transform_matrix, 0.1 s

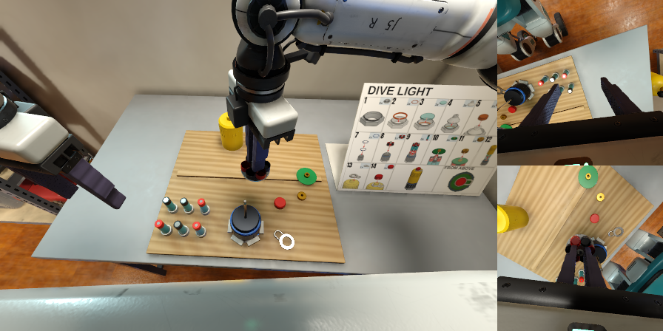R 376 -25 1006, 1 0 -100, -93 -38 -1, 15. L 300 264 1024, 0 -1 -100, 24 97 0, 86. Base. Head -2 55. Camera 142 -3 1324, 57 -2 -82, -4 -100 0
right matrix: 0.375 -0.927 0.011 0.376 -0.927 -0.375 0.004 -0.025 0.000 -0.012 -1.000 1.006; gripper: 0.015
left matrix: -0.971 0.238 0.001 0.300 0.238 0.971 -0.005 0.264 -0.002 -0.005 -1.000 1.024; gripper: 0.086
base: 0.000 0.000 0.000
head: -0.035 0.959

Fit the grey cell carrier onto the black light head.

right matrix: 0.343 -0.939 0.002 0.339 -0.939 -0.343 0.005 -0.013 -0.003 -0.004 -1.000 1.032; gripper: 0.012
left matrix: -0.971 0.238 0.002 0.300 0.238 0.971 -0.005 0.264 -0.003 -0.005 -1.000 1.024
head: -0.033 0.958
